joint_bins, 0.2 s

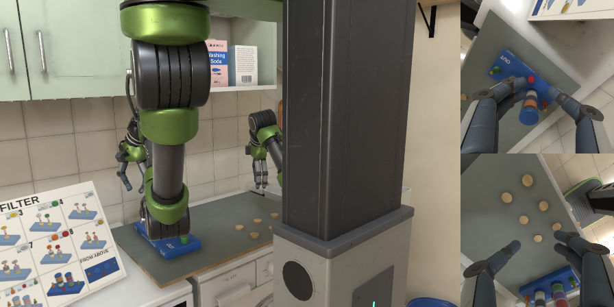R joints 7 1 137 -14 -99 -165, 443 -295 190, 0 0 -100, -87 49 0, 52, tips 0 -35 145, 12 34 147, -12 34 146. L joints -19 24 111 -31 -105 -144, 574 112 224, 0 0 -100, 84 55 0, 33, tips 0 25 145, 12 -25 146, -12 -25 146. Torso joints 671. Base. Camera -446 493 546, 78 -59 -21, -60 -80 -3

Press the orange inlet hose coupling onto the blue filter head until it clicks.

128 128 128 128 128 128 107 128 128 128 128 128 128 128 128 128 128 128 128 128 128 128 68 128 128 128 128 128 128 128 128 128 128 128 128 128
